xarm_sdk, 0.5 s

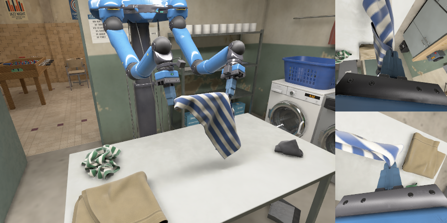R 726 -122 1207, 37 1 -93, 48 -86 18, 3. L 734 155 1205, 44 -44 -78, 90 22 38, 3. Base. Camera 1393 -415 1476, -85 35 -39, 39 92 -3
right.set_servo_cartesian([725.9, -122.3, 1206.8, 169.0, -19.1, 32.7])
right.set_gripper_position(26)
left.set_servo_cartesian([733.6, 155.5, 1205.4, 153.8, 29.5, 89.9])
left.set_gripper_position(25)
base.move(0.0, 0.0, 0.0)

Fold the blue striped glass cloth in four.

right.set_servo_cartesian([726.0, -125.3, 1206.9, 168.7, -19.0, 32.3])
left.set_servo_cartesian([733.3, 164.1, 1205.0, 153.9, 33.5, 90.2])
left.set_gripper_position(47)
base.move(0.1, 0.1, 0.0)
